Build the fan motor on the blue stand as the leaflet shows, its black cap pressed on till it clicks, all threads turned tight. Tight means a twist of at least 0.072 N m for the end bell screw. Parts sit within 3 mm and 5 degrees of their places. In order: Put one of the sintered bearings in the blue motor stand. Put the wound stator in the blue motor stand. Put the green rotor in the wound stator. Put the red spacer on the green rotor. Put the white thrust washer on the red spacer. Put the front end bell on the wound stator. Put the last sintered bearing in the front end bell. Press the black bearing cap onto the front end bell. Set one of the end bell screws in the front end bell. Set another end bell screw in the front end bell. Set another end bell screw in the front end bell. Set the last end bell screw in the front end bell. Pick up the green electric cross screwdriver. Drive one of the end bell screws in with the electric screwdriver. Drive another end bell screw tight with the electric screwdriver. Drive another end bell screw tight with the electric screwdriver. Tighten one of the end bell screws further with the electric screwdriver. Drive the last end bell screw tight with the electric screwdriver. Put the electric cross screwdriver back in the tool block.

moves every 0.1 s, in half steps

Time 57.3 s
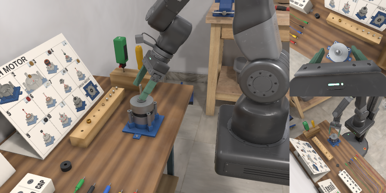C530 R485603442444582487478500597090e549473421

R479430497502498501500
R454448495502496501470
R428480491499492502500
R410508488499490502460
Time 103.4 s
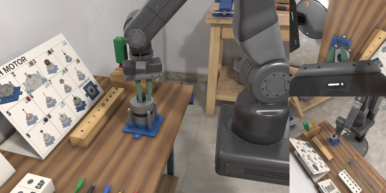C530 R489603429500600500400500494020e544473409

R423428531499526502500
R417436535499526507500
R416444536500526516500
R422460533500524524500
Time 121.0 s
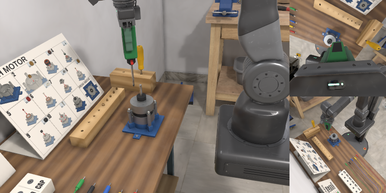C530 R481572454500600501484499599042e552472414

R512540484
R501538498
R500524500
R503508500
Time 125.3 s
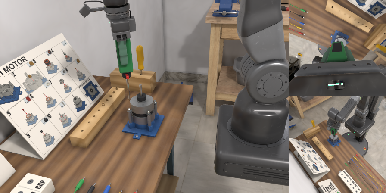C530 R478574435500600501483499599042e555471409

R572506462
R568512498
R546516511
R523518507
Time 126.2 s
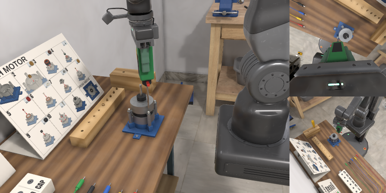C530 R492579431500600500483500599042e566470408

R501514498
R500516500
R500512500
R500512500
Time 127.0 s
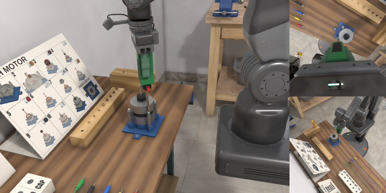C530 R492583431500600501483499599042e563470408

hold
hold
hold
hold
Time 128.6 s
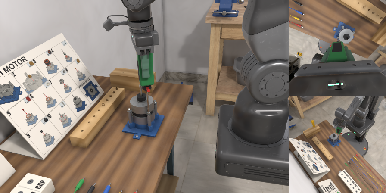C530 R492583431500600501483499599042e563470408

hold
hold
hold
R502514501
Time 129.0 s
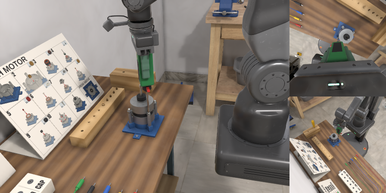C530 R492583431500600501483499599042e563470408

hold
hold
hold
hold
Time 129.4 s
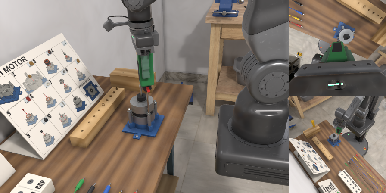C530 R492584431500600500483500599042e562470408

hold
hold
hold
hold
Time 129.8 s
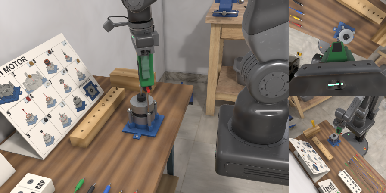C530 R492584431500600501482499598042e562470408

hold
hold
R502512501
hold
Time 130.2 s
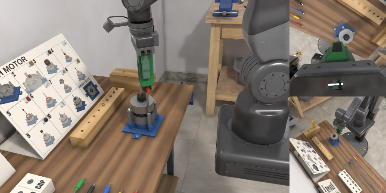C530 R492584431500600501481499598042e562470408

hold
hold
R500506500500500500500
R500498500500498500500
R500486500500496500500
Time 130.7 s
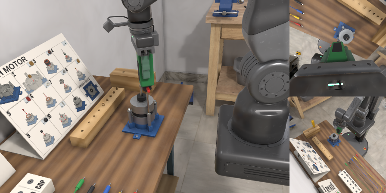C530 R492584431500600500481500598042e563470408

R500470500500494500500
R491456495500498500500
R475454492500502500500
R446468498500506500500
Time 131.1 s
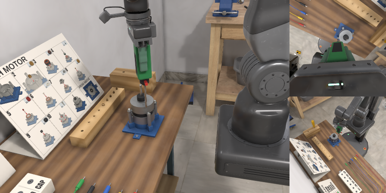C530 R489576430500600500479499598042e565470408

R427488511500508500500
R435504529
R459512539
R482514530
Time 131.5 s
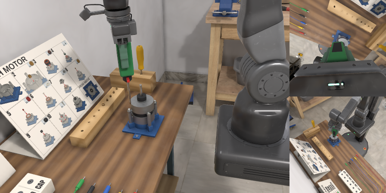C530 R476576435500600500483500598042e553471409

R495516515
hold
hold
hold
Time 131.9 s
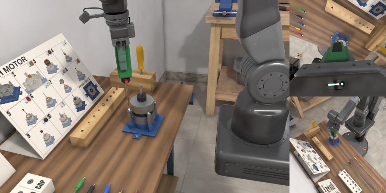C530 R476579437500600500483500598042e550472410

R501506498
R501514498
R501516498
R501512498
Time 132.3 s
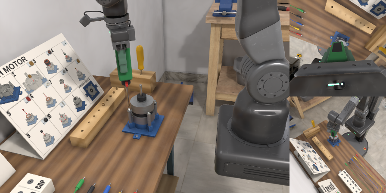C530 R476581437500600500483500598042e549472410

R500512500
R500512500
R501512498
R503516500
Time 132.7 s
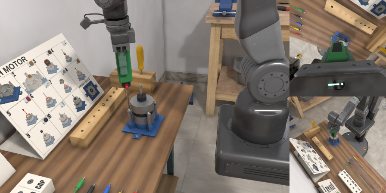C530 R475582437500600501483499598042e548472410

hold
hold
R500516500
hold
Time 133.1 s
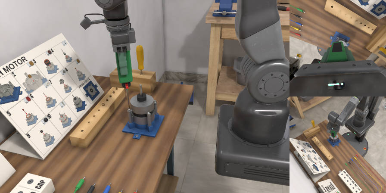C530 R475583437500600501483499598042e547472410

hold
hold
R503516500
hold
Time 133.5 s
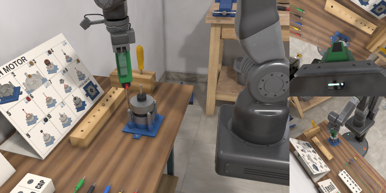C530 R475583437500600501483499598042e547472410

hold
R500516500
hold
hold
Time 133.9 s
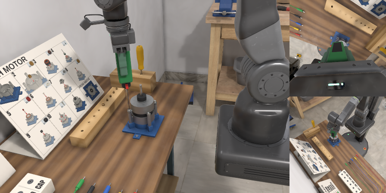C530 R475583437500600501483499598042e547473410

hold
R503516500
hold
hold
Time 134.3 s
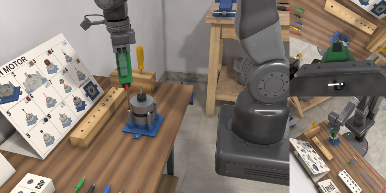C530 R476583437500600501483499598042e547473410

hold
hold
hold
R500514500
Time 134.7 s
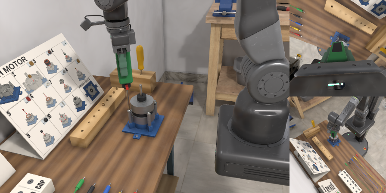C530 R475583437500600501482499598042e547473410

hold
hold
hold
hold
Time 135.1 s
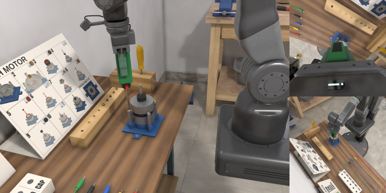C530 R475584437500600501482499598042e547473410

hold
hold
hold
R503514500499504502500
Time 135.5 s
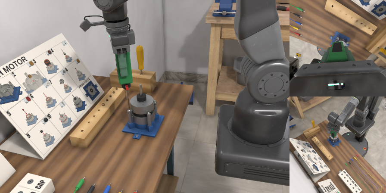C530 R475584436500600501480499598042e547473410

hold
hold
hold
R503506500499502502500
R503500500500500500500
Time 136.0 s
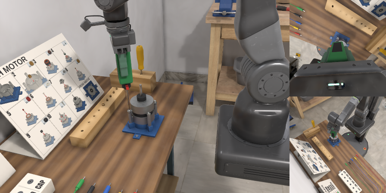C530 R476584437500600501480499598042e547473410

R500486500498498499500
R500472503500496500500
R497454513500498500500
R495452527500502500500
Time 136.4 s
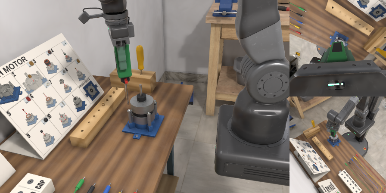C530 R475577438500600500479500598042e549472410

R500468555500506500500
R513488574500508500500
R530506566
R543514542
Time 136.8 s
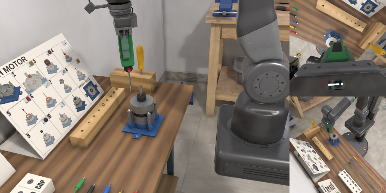C530 R478576452500600500483500599042e549472414

R532516517
R515516505
R503512500
hold
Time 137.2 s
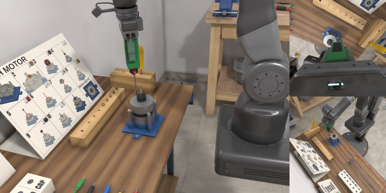C530 R481579453500600500483500598042e550472414

hold
hold
R501504498
R501512498
R501516498
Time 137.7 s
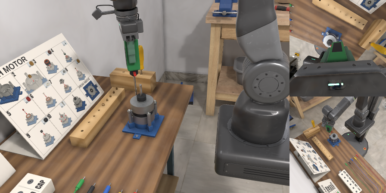C530 R481581453500600500483500598042e549472414

R501512498
R501510498
R501512498
R501512498
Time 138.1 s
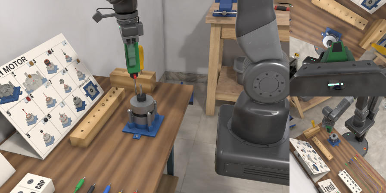C530 R481583453500600500483500598042e548473415

R501516498
hold
hold
R502516501
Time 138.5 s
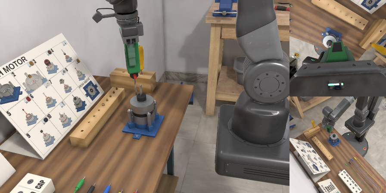C530 R481583453500600501483499598042e548473415

hold
hold
R501516498
R501516498
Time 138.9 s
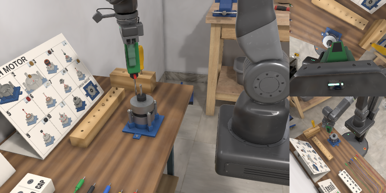C530 R481583453500600500483500598042e547473415

hold
hold
hold
hold
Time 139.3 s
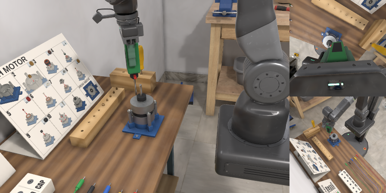C530 R481583453500600500482500598042e547473415

hold
hold
hold
hold
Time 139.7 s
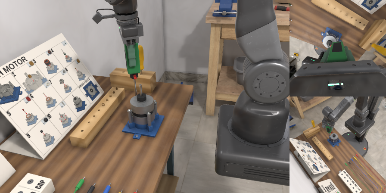C530 R481584453500600501482499598042e547473415

hold
hold
hold
hold
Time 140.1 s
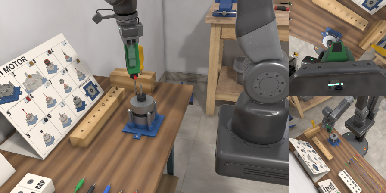C530 R481584453500600500480500598042e547473415

hold
hold
R503508500499502502500
R503502500499500502500
R500490500500498500500
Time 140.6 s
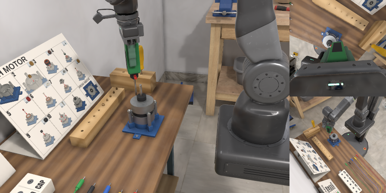C530 R481584453500600500480500598042e548473415

R503476500500496500500
R512456505500498500500
R529450506500502500500
R556464503500506500500
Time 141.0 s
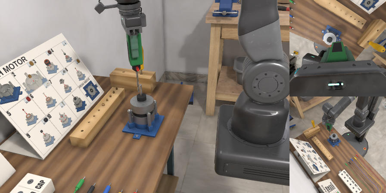C530 R485576454500600500480500598042e553472413

R576484492500508500500
R568500474
R545510460
R522516469
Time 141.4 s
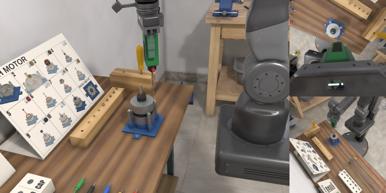C530 R497577448500600500483500598042e565470409

R510516485
R503510497
hold
hold
hold
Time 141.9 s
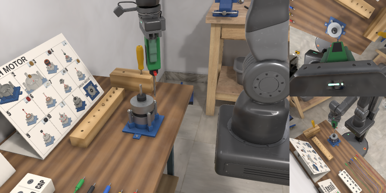C530 R498579447500600500483500598042e566470409

R498506499
R498514499
R498516499
R500512500
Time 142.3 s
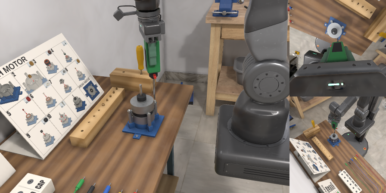C530 R497582447500600500483500598042e564470410

R503512500
R503512500
R501512498
R501516498
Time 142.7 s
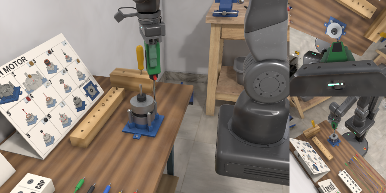C530 R498582447500600500482500598042e563470410

hold
hold
hold
R500516500
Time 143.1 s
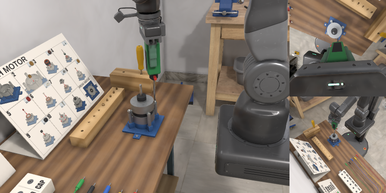C530 R498583447500600500482500598042e563470410

hold
hold
hold
R503516500
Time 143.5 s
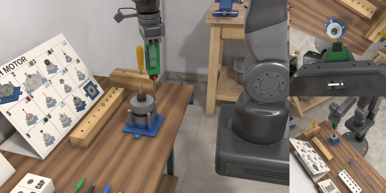C530 R498583447500600500482500598042e562470410

hold
hold
R500516500
hold
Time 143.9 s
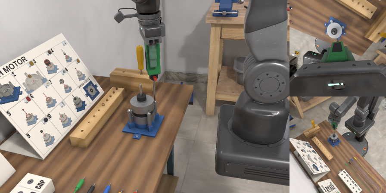C530 R498583447500600500482500598042e562470410

hold
hold
hold
hold
